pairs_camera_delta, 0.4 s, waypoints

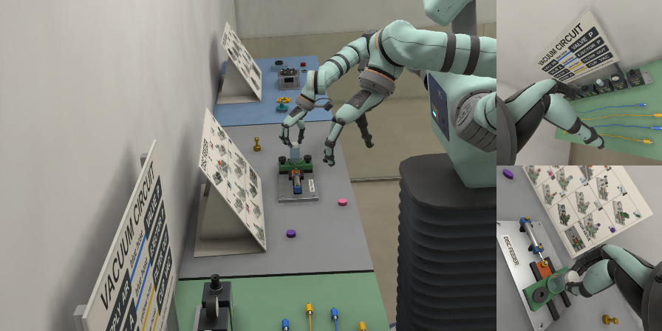R 146 -75 2005, 10 88 47, -93 25 -28, 22, tips 13 20 105, 20 54 105, 6 55 105. L 184 -27 1142, 7 90 43, 83 -29 48, 81, tips 13 10 103, 18 -89 104, 3 -90 105. Base. Camera 922, -7 -90 -43

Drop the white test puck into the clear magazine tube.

R: position x=+1 y=+3 z=+1 grip=-15 thumb thumb_x=+0 thumb_y=+4 thumb_z=+0 index index_x=+0 index_y=-1 index_z=+0 middle middle_x=+0 middle_y=-1 middle_z=-1 | L: position x=+0 y=+0 z=+0 rotation rx=+0.0 ry=+0.0 rz=-0.1 thumb thumb_x=+0 thumb_y=+0 thumb_z=+0 | base forward=+0 left=+0 turn_left=+0.0
